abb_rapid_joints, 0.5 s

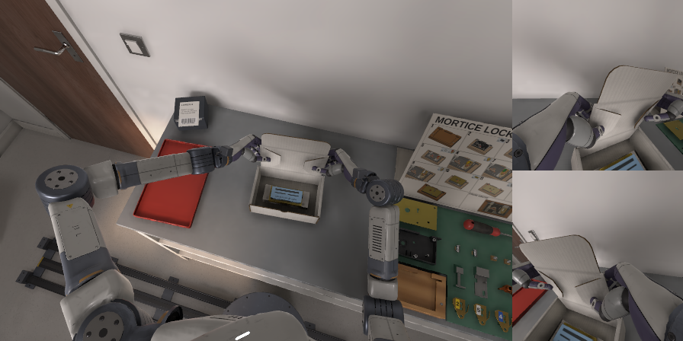R joints 19 12 -7 101 55 -67 25, 582 -76 156, -3 80 -60, 100 8 6, 8, tips 15 39 122, 23 62 125, 5 60 124, -13 59 122, -27 61 109. L joints 79 50 -105 101 41 -5 101, 584 75 156, -3 -80 -60, -99 8 -6, 1, tips 14 -41 122, 19 -57 125, 4 -57 122, -13 -55 121, -27 -57 109. Torso joints 777. Base. Camera 162 -5 946, 42 12 -90, 20 -98 -4
T_ROB_R: MoveAbsJ [19.2,12.2,-6.6,101.1,54.5,-66.9,25.0], vmax, fine, tool0;
T_ROB_R: g_MoveTo 7.7;
T_ROB_R: Set_thumb [15.0,38.5,122.0];
T_ROB_R: Set_index [22.6,61.8,125.2];
T_ROB_R: Set_middle [4.6,60.5,123.7];
T_ROB_R: Set_ring [-12.9,58.6,122.3];
T_ROB_R: Set_little [-26.9,60.5,109.2];
T_ROB_L: MoveAbsJ [78.8,50.2,-105.3,100.5,41.4,-5.3,100.7], vmax, fine, tool0;
T_ROB_L: g_MoveTo 0.7;
T_ROB_L: Set_thumb [14.1,-41.3,122.5];
T_ROB_L: Set_index [18.7,-57.3,124.7];
T_ROB_L: Set_middle [4.0,-56.6,122.5];
T_ROB_L: Set_ring [-12.7,-55.1,121.4];
T_ROB_L: Set_little [-27.3,-57.1,109.5];
Set_torso [777.1];
Set_base [0.0,0.0,0.0];

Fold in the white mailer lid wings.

T_ROB_R: MoveAbsJ [18.2,13.2,-5.7,102.2,55.6,-67.5,24.5], vmax, fine, tool0;
T_ROB_R: g_MoveTo 42.2;
T_ROB_R: Set_thumb [15.7,14.2,124.4];
T_ROB_R: Set_index [21.5,74.3,125.6];
T_ROB_R: Set_middle [4.5,73.8,124.6];
T_ROB_R: Set_ring [-12.9,75.0,121.4];
T_ROB_R: Set_little [-27.1,76.0,109.3];
T_ROB_L: MoveAbsJ [78.7,49.8,-105.2,100.3,41.4,-5.5,100.7], vmax, fine, tool0;
T_ROB_L: g_MoveTo 0.0;
T_ROB_L: Set_thumb [18.5,-70.2,107.4];
T_ROB_L: Set_index [20.0,-34.5,113.9];
T_ROB_L: Set_middle [5.0,-49.6,118.9];
T_ROB_L: Set_ring [-12.2,-51.4,119.7];
T_ROB_L: Set_little [-27.3,-57.0,109.5];
